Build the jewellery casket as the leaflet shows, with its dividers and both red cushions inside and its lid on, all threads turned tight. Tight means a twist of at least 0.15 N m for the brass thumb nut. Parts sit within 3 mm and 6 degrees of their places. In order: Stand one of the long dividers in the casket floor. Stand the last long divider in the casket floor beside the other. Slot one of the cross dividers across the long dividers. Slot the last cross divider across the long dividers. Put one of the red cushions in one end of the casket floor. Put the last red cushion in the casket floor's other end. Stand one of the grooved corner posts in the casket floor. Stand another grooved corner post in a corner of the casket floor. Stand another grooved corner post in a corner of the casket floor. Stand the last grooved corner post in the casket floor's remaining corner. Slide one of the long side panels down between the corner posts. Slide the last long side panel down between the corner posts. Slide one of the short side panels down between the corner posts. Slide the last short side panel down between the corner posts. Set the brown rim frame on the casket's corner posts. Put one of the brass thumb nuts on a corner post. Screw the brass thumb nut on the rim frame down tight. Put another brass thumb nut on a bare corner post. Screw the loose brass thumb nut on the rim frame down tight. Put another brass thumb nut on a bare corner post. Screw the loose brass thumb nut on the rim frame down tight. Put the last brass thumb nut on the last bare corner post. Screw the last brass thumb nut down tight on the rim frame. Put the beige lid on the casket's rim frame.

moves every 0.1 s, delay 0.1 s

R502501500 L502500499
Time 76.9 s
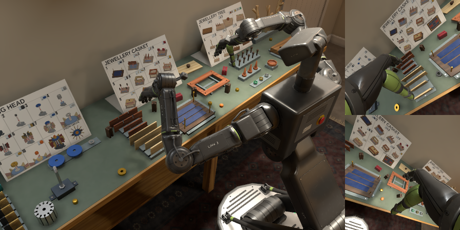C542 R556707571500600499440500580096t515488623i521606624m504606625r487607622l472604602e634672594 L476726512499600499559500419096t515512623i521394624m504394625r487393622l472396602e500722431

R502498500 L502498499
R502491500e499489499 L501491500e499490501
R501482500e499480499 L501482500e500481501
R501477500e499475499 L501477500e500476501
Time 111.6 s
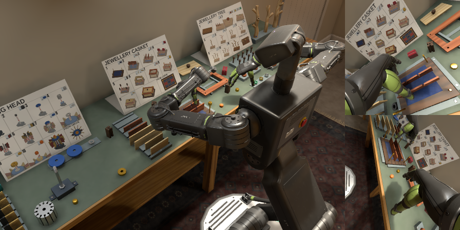C542 R585754585500600499400500496096t515488623i521606624m504606625r487607622l472604602e682699573 L511754562501600500567499425071t515512623i515396624m506456575r490459566l479461559e482716481

L490492495i500512501m500500499
L479491491t500486501i500513501
L467495486t500488500i500511500
L457499483500499500500t500488500i500511500
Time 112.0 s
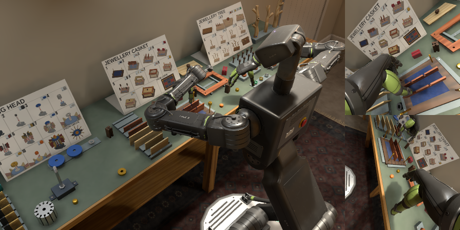C542 R585754585500600499400500496096t515488623i521606624m504606625r487607622l472604602e682700573 L503751559501600500567499426047t515496625i515412626m506457574r490459566l479461559e478714475

L452501481t500488500i500510500
L451501481500499500500t500489500i500511500
L451501480500498500500t500490500i500512500e488493467
L450501480t500491500i500506500e490492468
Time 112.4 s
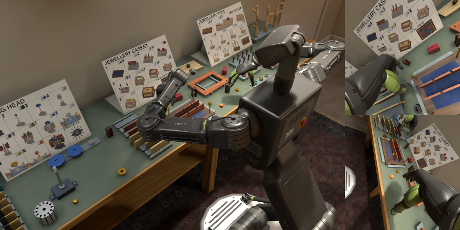C542 R585754585500600499400500496096t515488623i521606624m504606625r487607622l472604602e682700573 L479751550501600499569499427024t515481625i515428626m506457574r490459566l479461559e472713460

L450501480501499501500t500499500e492494469
L450501480501499501500t501497499i501507498m500500499r500500499l500500499
L450501480500498500500t500497500i500503500m500499500r499500500l500500501
L450501481500498500500t500497500i500504500m500499500l501500500
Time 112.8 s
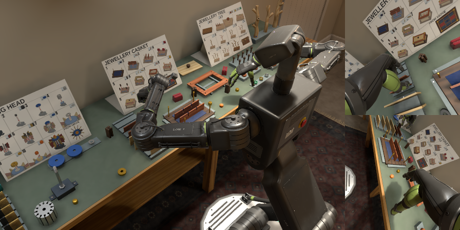C542 R585754585500600499400500496096t515488623i521606624m504606625r487607622l472604602e682700572 L460752542501600500570499428018t515478624i516433625m506457574r490459565l479461559e469711448

L450502481t500494499i500506499m500500498r500500498l500500498
L460509484500499501500t500499500i500502500m500500501r501500500l501500500
L477523490t500499500i500498500r500500501l500500501
L491530495500499501500e501506498
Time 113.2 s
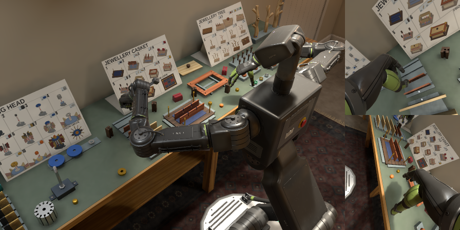C542 R585754585500600499400500496096t515488623i521606624m504606625r487607622l472604602e682700572 L443756536501600499571499429014t515475624i516434625m506456574r490460565l479461559e469712442

L498526498
L500515499501499500500i499499500
L501507499
hold
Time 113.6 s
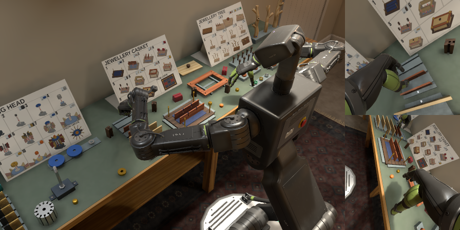C542 R585754585500600499400500496096t515488623i521606624m504606625r487607622l472604602e682700572 L443763536501600500571500430016t515475624i515432625m506456575r490460566l479461560e470714442

hold
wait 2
L501505500t500496500i500504500
L502510500
L502515499500500501500t500496500i500505500
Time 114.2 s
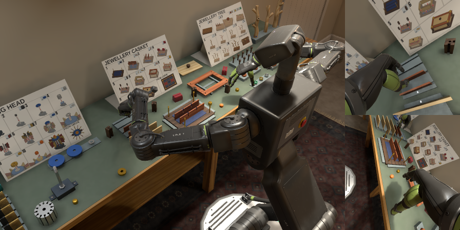C542 R585754585500600499400500496096t515488623i521606624m504606625r487607622l472604602e682700572 L443765536501600500571500430012t515472624i515435625m506456575r490460566l479461560e470715442

L501517499t500496500i501505500
L501517499i501505500
L501515499t500497500i501505500
L501512499t500497500i500505500
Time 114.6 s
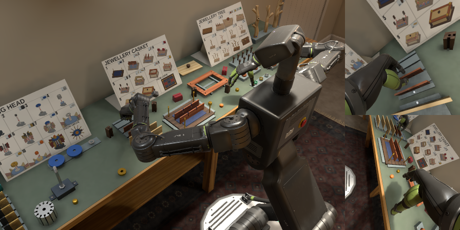C542 R585754585500600499400500496096t515488623i521606624m504606625r487607622l472604602e682700572 L443772536500600500571500430005t515468624i516440625m506456575r490460566l479461560e471718442

L500509499t500496500i500505500
Li500505500
Lt500496500i501505500
Lt500496500i501505500
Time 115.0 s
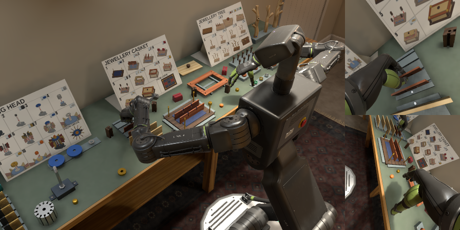C542 R585754585500600499400500496096t515488623i521606624m504606625r487607622l472604602e682700572 L443774536500600500571500430000t515464624i516446626m506456575r490460566l479461560e471719443

Lt499500500i500502500
Lt500496499i501506498m500500498r500500499l500500499
L500500499t501492497i502509496m500500497r500500497l501500497
L500491499t501491497i501508497m500500497
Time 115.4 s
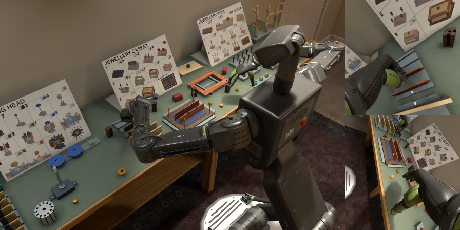C542 R585754585500600499400500496096t515488623i521606624m504606625r487607622l472604602e682700572 L443774536500600500571500430000t515464624i517448626m506456573r490460565l479461559e471719443

L500479499t501490497i501509497m500500497r500500497l501499497
L501466500m500500497r500500497l501500497
L501457500m500500497
L501453500500502500500m500500497r500500497l500500498e496479500
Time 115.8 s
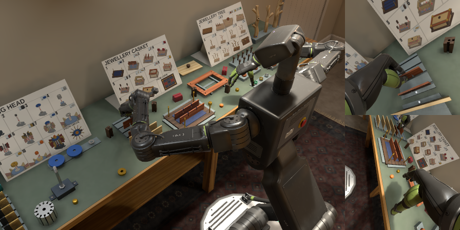C542 R585754585500600499400500496096t515488623i521606624m504606625r487607622l472604602e682699572 L443761536500600500572500430000t515463624i516447626m506456569r490460561l479461555e470714442

L504455501500506500500e496478501
L515470504500511500500m500500497r500499497l500500498
L528487508499516500500
L534496511500518500500m500500497r500499498l500499498
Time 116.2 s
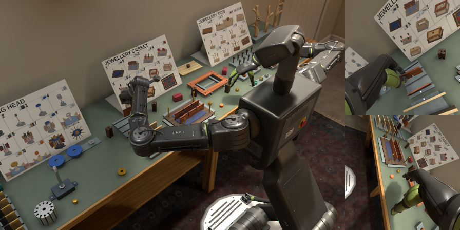C542 R585754585500600499400500496096t515488623i521606624m504606625r487607622l472604602e682700573 L450747538499600500560500420000t515463624i516447626m506456566r490459558l479461553e469708442

L536499512500518500500
L536501512500518499500m500499498r500499498
L536501512500519499500
L536501511500519500500m500499499r500499499l500499499
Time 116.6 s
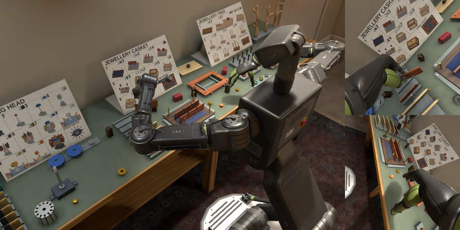C542 R585754585500600499400500496096t515488623i521606624m504606625r487607622l472604602e682700573 L465747544500600499536500407000t515463624i516447626m506455563r490458556l478459552e469709445

L536500511500518500500e501499512
L536500511500518499500e501498513
L536500511500519499500e502499516
L536501511500519500500e503502517
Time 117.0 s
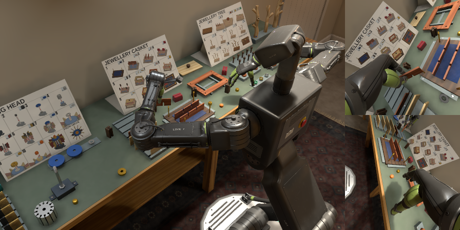C542 R585754585500600499400500496096t515488623i521606624m504606625r487607622l472604602e682700573 L483747550500600499504499400000t515463624i516447626m506455563r490458556l478459551e470710451

L536501511501518500500e503500517
L536501511500518499500e504501519
L535500511500518500500e505501521
L535500511500518500500
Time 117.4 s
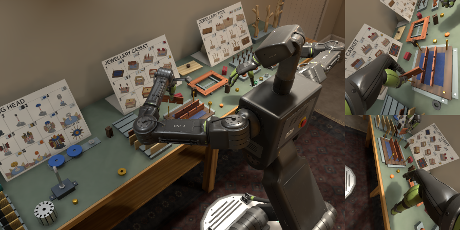C542 R585754585500600499400500496096t515488623i521606624m504606625r487607622l472604602e682700573 L496747555499600499481499402000t515463624i516447626m506455563r490458556l478459551e471711460

L535500511500518500500
L535500511501518499500
L534501511501518499500
L531502509500516500500
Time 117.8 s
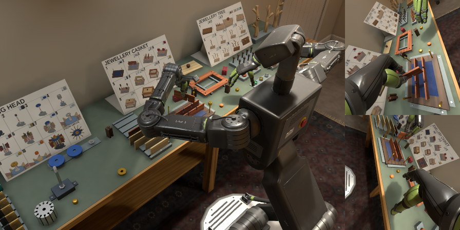C542 R585754585500600499400500496096t515488623i521606624m504606625r487607622l472604602e682700572 L513747561499600499452499412000t515463624i516447626m506455563r490458556l478459551e475712470

L526503507500513500500
L517509505500511500500
L509515502500510500500
L504519500500510500500
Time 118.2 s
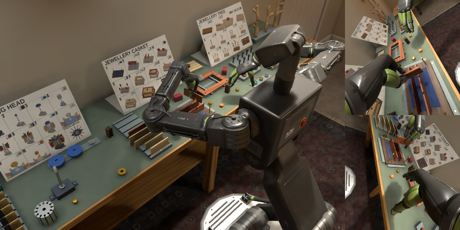C542 R585754585500600499400500496096t515488623i521606624m504606625r487607622l472604602e682700573 L520751563499600499438498422000t515463624i516447626m506455563r490458556l478459551e479714476

L501520499501509499500
L499518498501507500500
L500515498500505500500
L500509499t503491498r499499500
